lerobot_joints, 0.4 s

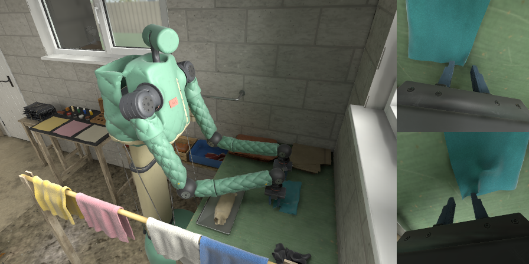R joints 17 -3 -22 85 2 -99 -68, 733 -10 840, 4 0 -100, 100 0 4, 35. L joints 15 9 -11 89 11 -99 -79, 748 236 841, 4 0 -100, -100 -1 -4, 36. Torso joints 945. Base. Camera 758 -1065 1974, -35 77 -53, 92 38 -6
{"right_j1.pos": 16.7, "right_j2.pos": -3.2, "right_j3.pos": -21.9, "right_j4.pos": 85.3, "right_j5.pos": 2.2, "right_j6.pos": -99.3, "right_j7.pos": -67.5, "right_grip.pos": 32, "left_j1.pos": 14.8, "left_j2.pos": 8.8, "left_j3.pos": -10.7, "left_j4.pos": 89.1, "left_j5.pos": 10.6, "left_j6.pos": -99.3, "left_j7.pos": -79.2, "left_grip.pos": 32, "t1.pos": 944.7, "forward.pos": 0.0, "left.pos": 0.0, "turn_left.pos": 0.0}

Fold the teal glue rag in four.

{"right_j1.pos": 16.5, "right_j2.pos": -3.0, "right_j3.pos": -22.0, "right_j4.pos": 83.4, "right_j5.pos": 2.3, "right_j6.pos": -97.1, "right_j7.pos": -67.5, "right_grip.pos": 32, "left_j1.pos": 14.5, "left_j2.pos": 8.7, "left_j3.pos": -11.0, "left_j4.pos": 87.3, "left_j5.pos": 10.5, "left_j6.pos": -97.1, "left_j7.pos": -79.2, "left_grip.pos": 32, "t1.pos": 944.8, "forward.pos": 0.0, "left.pos": -0.1, "turn_left.pos": 0.0}
